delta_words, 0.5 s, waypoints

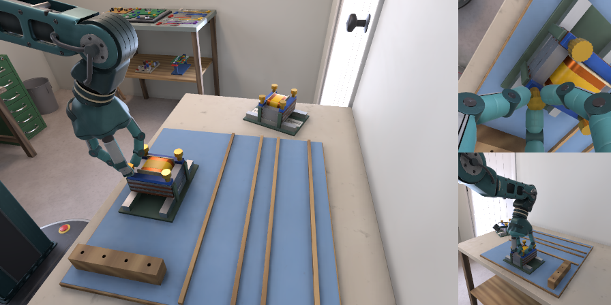R -213 353 390, 13 99 -2, 98 -13 -11, 12, tips 0 -13 151, 13 8 151, -12 7 151. Base. Camera 455, -2 64 77, 100 3 0

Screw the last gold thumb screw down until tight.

R right 2 up 1 away 1 cw 70 tipright 1 close 12t500511495i484491491m516491490
